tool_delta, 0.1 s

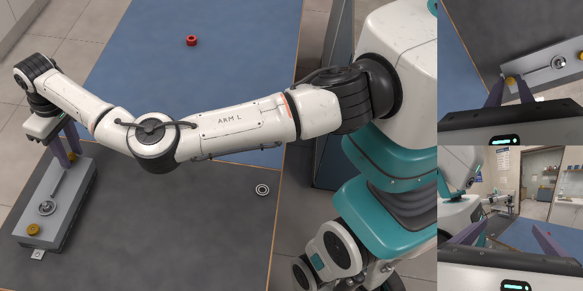R 482 455 915, -93 19 -31, -28 16 95, 128. L -352 809 635, 0 100 0, -39 0 -92, 34. Base. Camera 883, 0 77 64, 100 0 0

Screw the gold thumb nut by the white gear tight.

R500500500 L500499500500500500500 B500500500
